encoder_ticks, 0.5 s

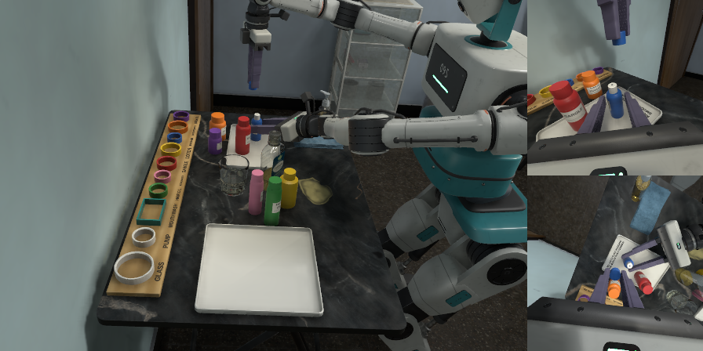R joints 95 36 -80 62 88 -103 10, 583 -296 179, 1 0 -100, -29 96 0, 25. L joints 78 -11 -115 73 -1 -48 -74, 564 -252 52, 75 -56 -34, -59 -80 0, 45. Torso joints 267. Base. Camera 609 980 710, -5 -82 -56, -100 2 7
3133,2458,1136,2757,3044,874,2159,25,2932,1921,739,2882,2042,1504,1206,45,267,0,0,2048

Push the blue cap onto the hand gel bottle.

3085,2416,1135,2791,3029,915,2229,14,3016,2018,734,3107,2027,1533,1197,50,266,0,0,2048
